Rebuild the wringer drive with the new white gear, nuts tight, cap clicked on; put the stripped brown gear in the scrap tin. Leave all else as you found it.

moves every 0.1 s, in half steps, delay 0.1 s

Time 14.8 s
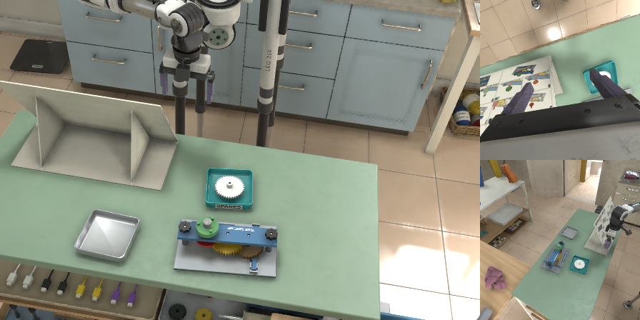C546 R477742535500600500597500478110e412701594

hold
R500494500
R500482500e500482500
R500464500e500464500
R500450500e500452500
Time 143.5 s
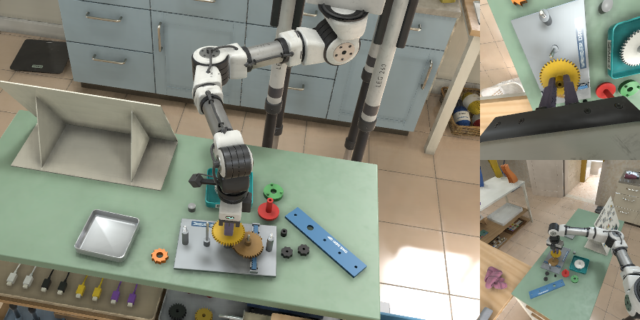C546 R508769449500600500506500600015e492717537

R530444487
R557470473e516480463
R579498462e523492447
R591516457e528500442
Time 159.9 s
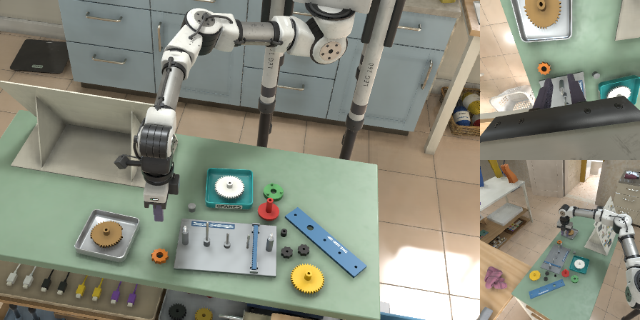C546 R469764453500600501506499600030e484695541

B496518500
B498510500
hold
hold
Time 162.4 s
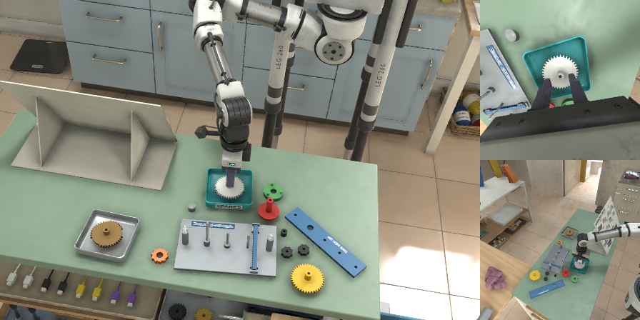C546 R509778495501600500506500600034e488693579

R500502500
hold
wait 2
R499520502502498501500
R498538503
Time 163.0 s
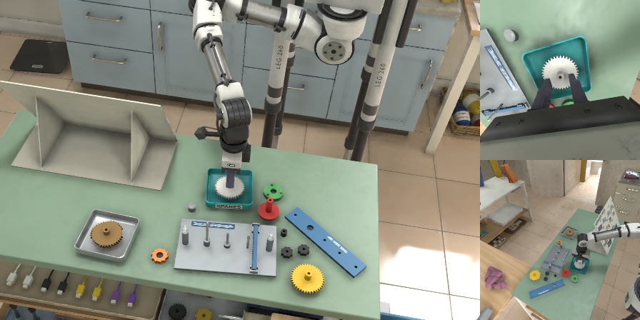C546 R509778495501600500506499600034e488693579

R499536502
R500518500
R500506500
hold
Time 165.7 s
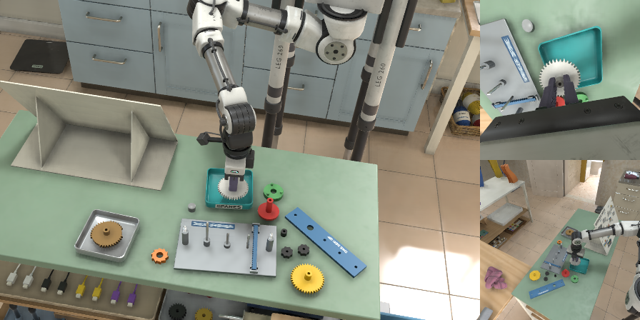C546 R512774484500600502505498600015e488692568

R525468399e514498407
R525470399497500501500e520498408
R525468399e524500410
R524474405e526504414
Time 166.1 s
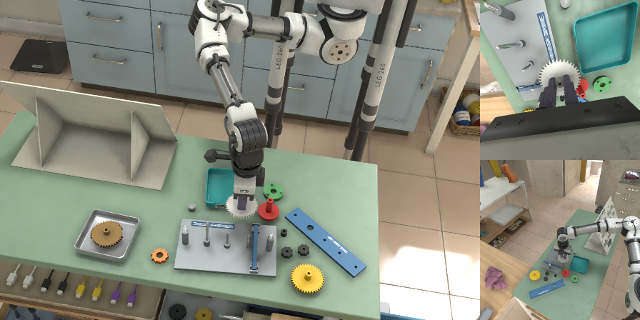C546 R517768464500600502505498600015e491692548

R518494428e522508432
R511514453e515510458
R503520479
R500514491
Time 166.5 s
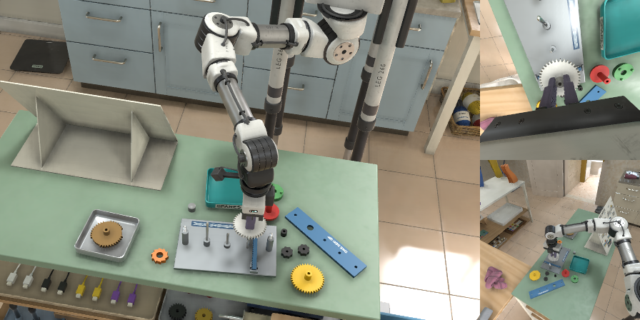C546 R520766449500600502505498600015e495693534

hold
R500504500
hold
hold
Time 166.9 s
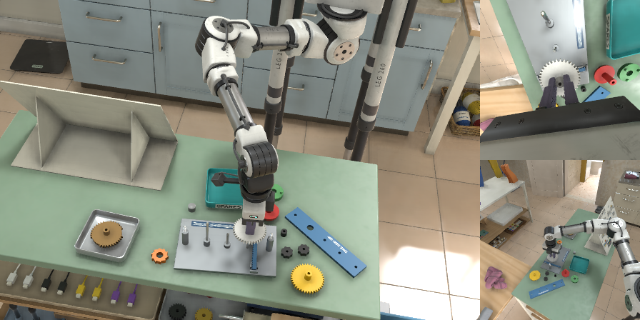C546 R521768448500600501505499600015e495695533

hold
R499502502
R501504503
R501508503
R499508502
R499510502
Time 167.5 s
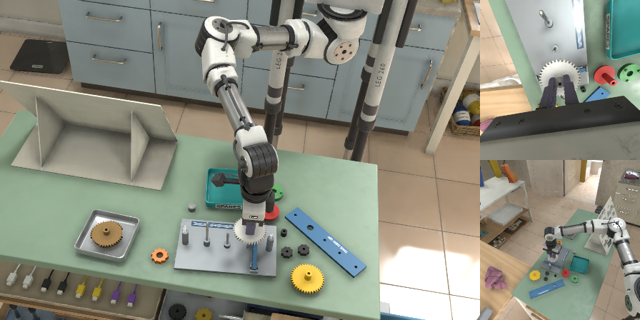C546 R521769449500600501505499600015e495695533

R500508500
R500508500
hold
R500502500
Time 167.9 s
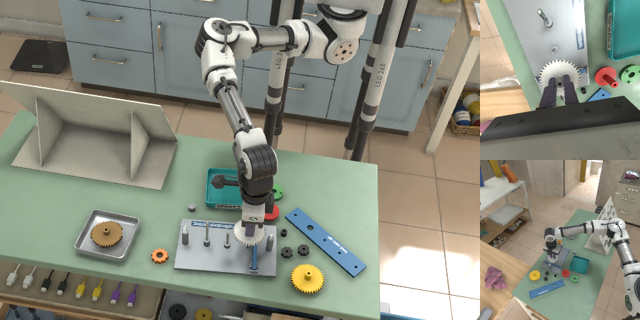C546 R521771449500600501505499600015e495696533

hold
hold
R500512500
R500526500
R500538500
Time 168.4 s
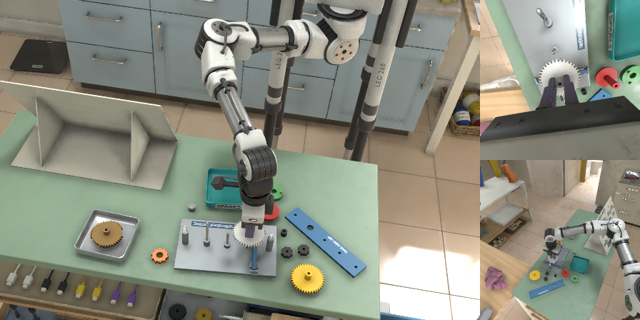C546 R520773449500600501505499600015e495697533

R500540500e498518495
R500540500e499512497
R498536499
R500526500
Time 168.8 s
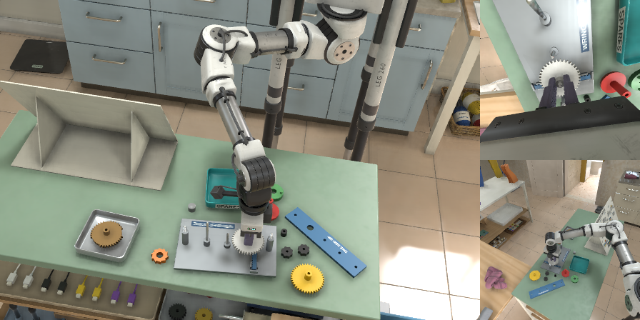C546 R521781449500600501505499600015e495700532

R500514500500500500515
R500504500
hold
hold
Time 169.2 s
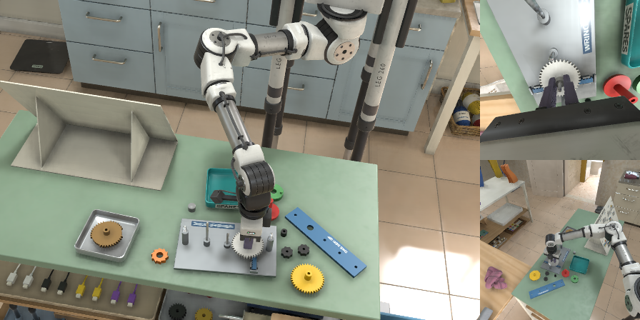C546 R521783449500600501505499600015e495702532

hold
hold
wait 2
R500482500
R503460499500500500504
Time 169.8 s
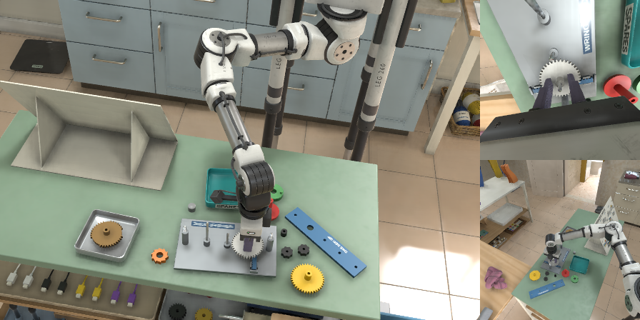C546 R521783449500600501505499600030e495702532

R517436491e508466498
R537430480e517462482
R563444462e528472459
R583470451501502498500e535488442
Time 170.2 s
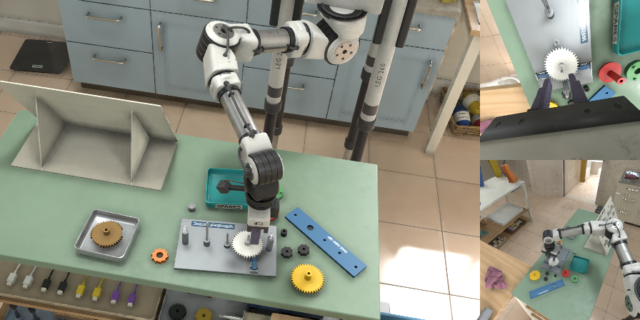C546 R525771446500600501505499600034e496697531

R594494443e543502428
R595508441e548512424
R595518441e551518426
R591522446e554520429
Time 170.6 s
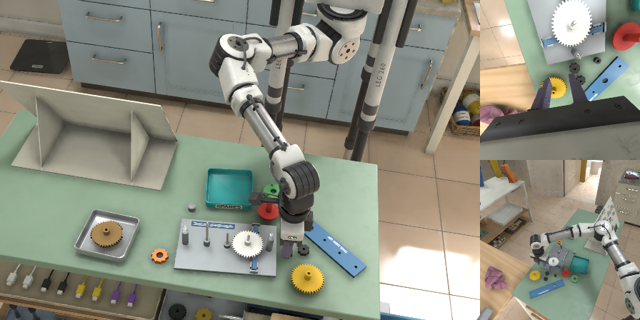C546 R543770435500600502506498600034e505696517

R568532458e543518449
R542538475e528520467
R516530488
R506518497498500499500
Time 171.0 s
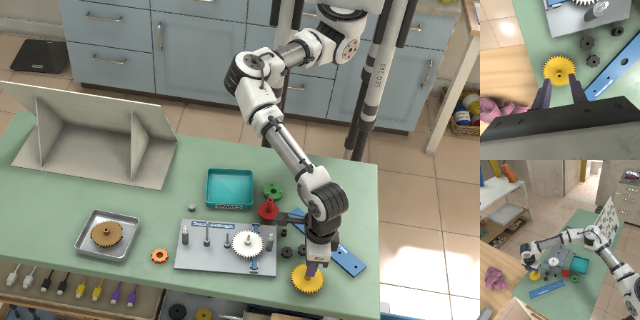C546 R556776428500600502506498600034e514700506

R501508498
R500504500
hold
hold
R497512501
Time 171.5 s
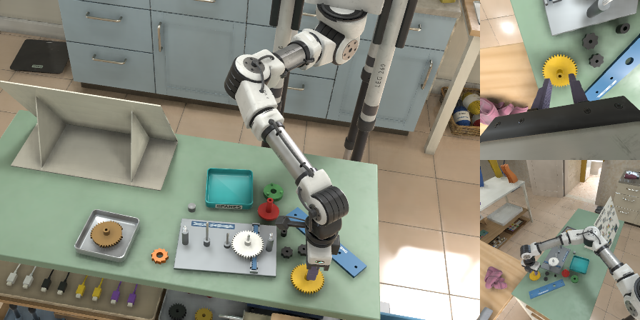C546 R556778428501600501506499600034e514702505

R496524502
R496534502
R497534501
R498526499
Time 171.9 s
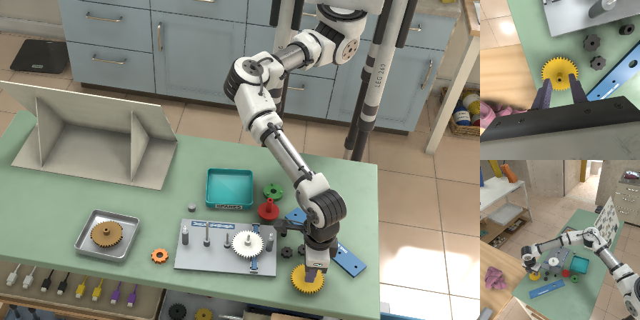C546 R555782428500600501506499600034e513704505

R501514498
hold
hold
R500500500500500500466
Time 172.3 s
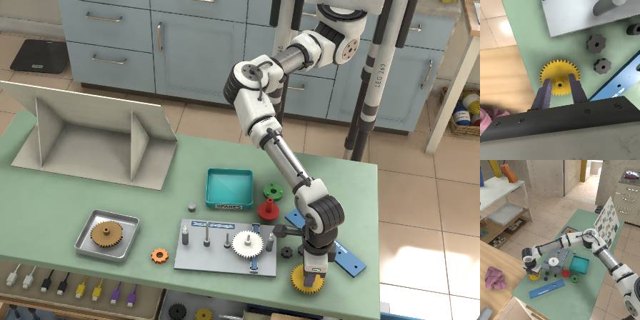C546 R555786428501600501506499600034e514706505

hold
hold
hold
hold
hold
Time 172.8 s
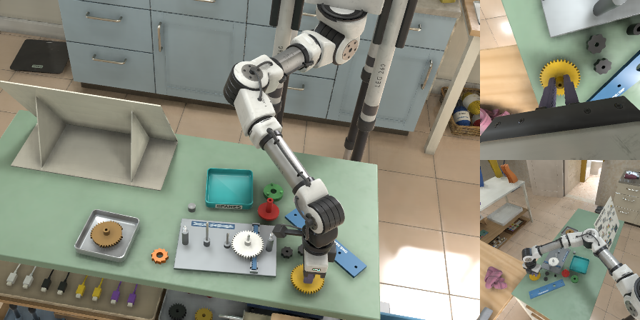C546 R555786428501600501506499600015e514706505

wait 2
R500492500
R496482502
R484458507e488472516
R468436516e480460528
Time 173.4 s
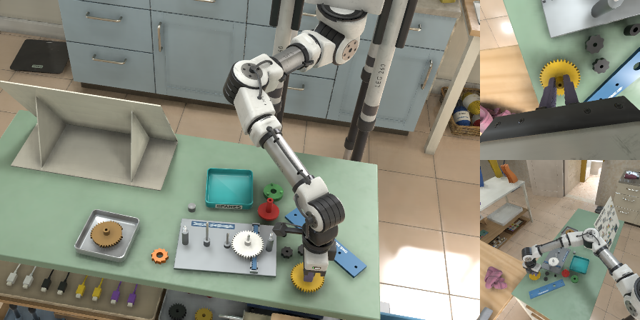C546 R555783428501600501506499600015e513705505

R446424527e469456542
R429428536e463462553
R418432539e462462559
R413438540e463462564
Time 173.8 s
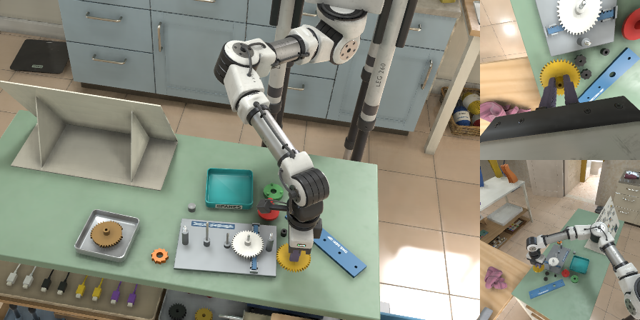C546 R543769433500600501506499600015e508697513

R409452543
R404464544
R400470547e467486566
R401474545e472488562
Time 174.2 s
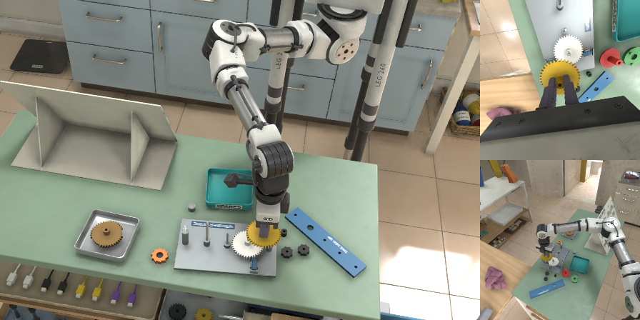C546 R525760442501600501506499600015e500692526

R413490540501498503500e478494552
R431512532e481508538
R460532518e487514523
R484540507e493518505
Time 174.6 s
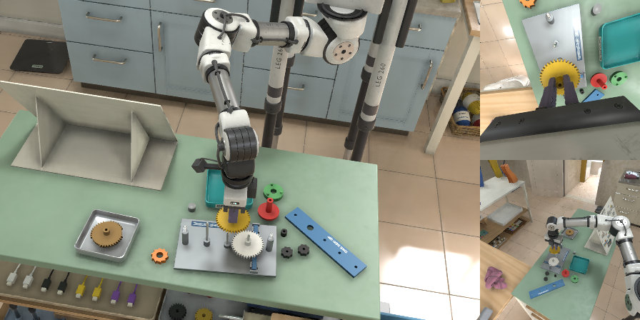C546 R509759449500600501505499600015e495691536

R497540501500500500500e497516498
R500536500
R500528500
R500516500
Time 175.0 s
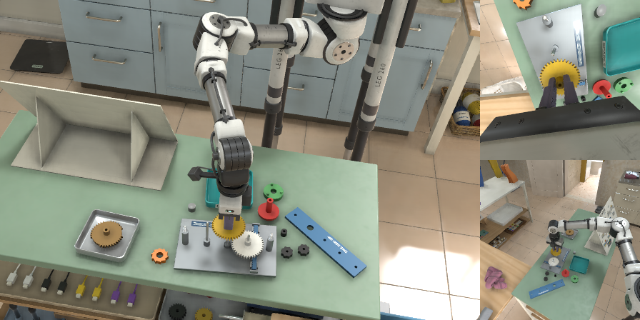C546 R508767449500600501505499600015e494695537

R501508498
hold
hold
hold
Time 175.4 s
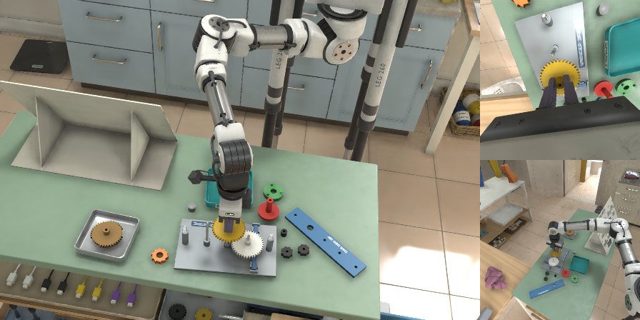C546 R508768449500600501505499600015e493696537

R500500500
R500504500
R501508498
R501508498
R500508500
R499508502
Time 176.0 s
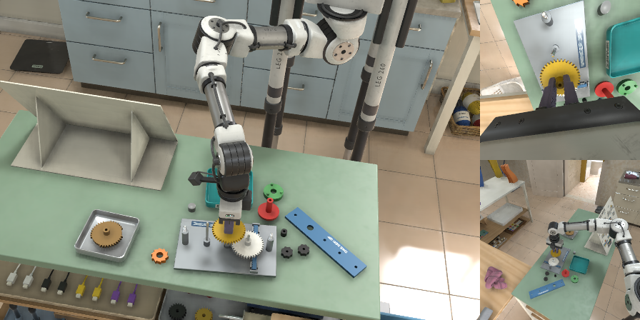C546 R508770449500600501505499600015e493697536

R499508502
hold
hold
hold
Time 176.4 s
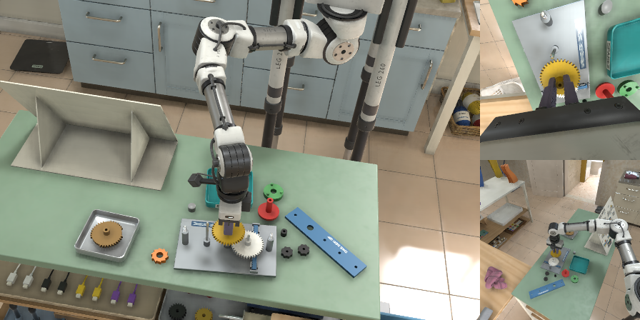C546 R508771449500600501505499600015e493698537

R500516500
R498534499
R498546499
R501542498e499518493
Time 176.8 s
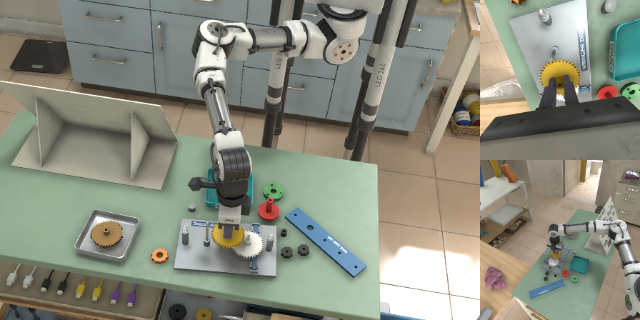C546 R508775449500600501505499600015e493699536

R500530500e500508496
R500514500500500500515
hold
R500502500
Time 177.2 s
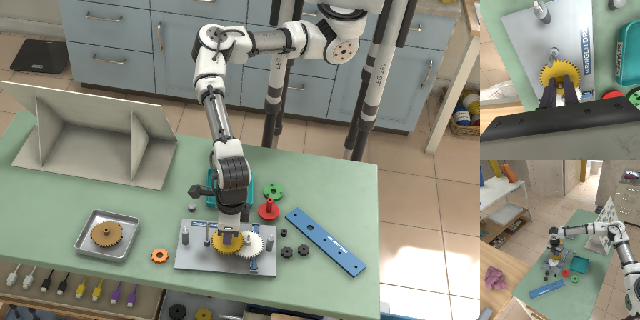C546 R508780449500600501505499600015e493702535

hold
hold
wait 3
R500476500
R503454502500500500504
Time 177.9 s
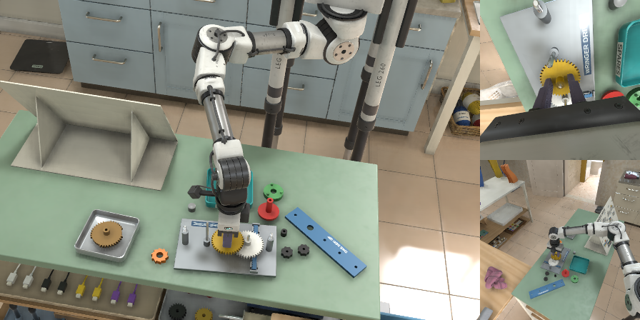C546 R508781449500600501505499600030e493702535

R518444517
R535454536e496464532
R552470555e493464540
R562482565e493468544
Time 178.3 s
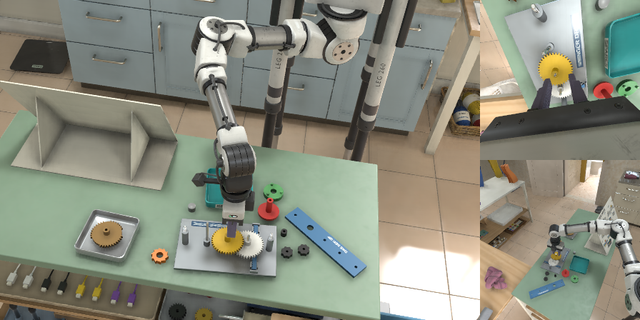C546 R511771452500600501505499600034e492697539

R568492571e493476544
R571492570e495478541
R569492569e497476537
R565496567501502498500
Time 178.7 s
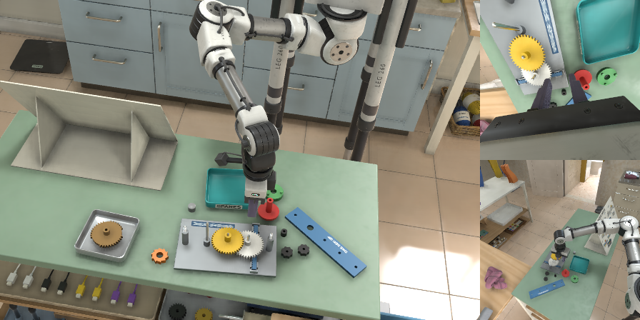C546 R524768466500600501505499600034e491691548

R548510550
R529524530
R512528511
R505518503
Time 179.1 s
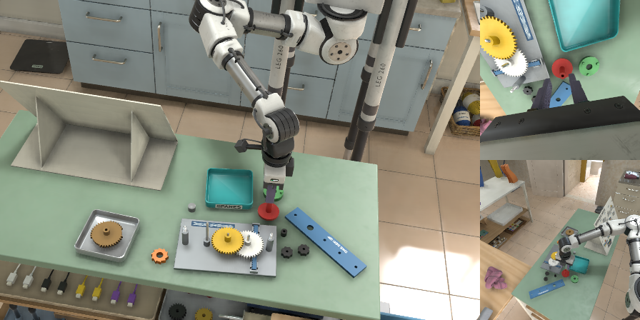C546 R534770476500600501506499600034e490690552

R500508500
hold
hold
hold
